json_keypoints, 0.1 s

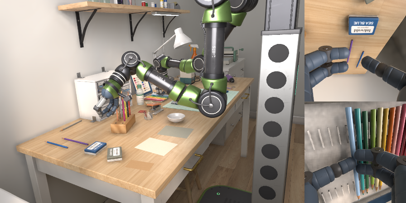R 620 -348 751, -1 36 -93, 0 93 36, 0, tips 0 -8 129, 12 7 131, -12 7 131. L 460 397 876, 38 18 -91, -12 98 14, 17, tips 0 17 130, 12 -16 131, -12 -17 131. Base. Camera -189 1055 1188, 51 -81 -28, -85 -52 -6
{"right": {"points": [621.0, -390.9, 863.1, 619.9, -357.4, 747.4, 620.0, -338.7, 754.5], "thumb": [0.0, -7.7, 129.1], "index": [11.5, 7.5, 130.9], "middle": [-11.5, 7.5, 130.8]}, "left": {"points": [414.2, 376.2, 984.6, 458.0, 415.3, 878.3, 462.3, 379.1, 873.1], "thumb": [0.0, 17.4, 129.6], "index": [11.5, -16.5, 130.9], "middle": [-11.5, -16.7, 130.5]}, "base": [0.0, 0.0, 0.000]}

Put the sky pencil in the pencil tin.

{"right": {"points": [621.1, -390.6, 859.4, 620.2, -357.3, 743.7, 620.2, -338.6, 750.8], "thumb": [0.0, 3.9, 121.0], "index": [11.5, -3.9, 123.9], "middle": [-11.5, -3.9, 123.8]}, "left": {"points": [414.4, 376.1, 984.4, 458.1, 415.6, 878.3, 462.5, 378.8, 873.0], "thumb": [0.0, 17.4, 129.5], "index": [11.5, -17.0, 130.8], "middle": [-11.5, -16.8, 130.4]}}
